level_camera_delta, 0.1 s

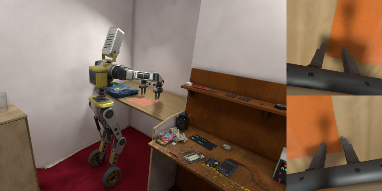R 191 624 1781, -6 100 1, 70 3 72, 37. L 38 626 1931, 1 100 -6, -70 -4 -72, 37. Base. Camera 1492, 2 32 95, 100 -6 0

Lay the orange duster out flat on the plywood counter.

R502505502500500500500 L501505501500500500500 B500500500
